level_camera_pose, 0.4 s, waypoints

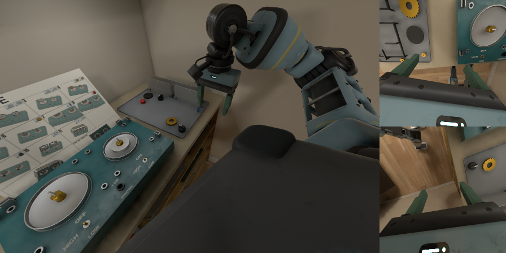R 75 253 339, 0 100 -1, -82 1 58, 80. L -429 231 -85, 0 100 0, 76 0 65, 110. Base. Head -41 46. Camera 474, 0 72 70, 100 0 0
R519563335500600499418501558080 L393558229500600500576500565110 B500500500 E500500

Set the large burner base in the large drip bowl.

B501509481
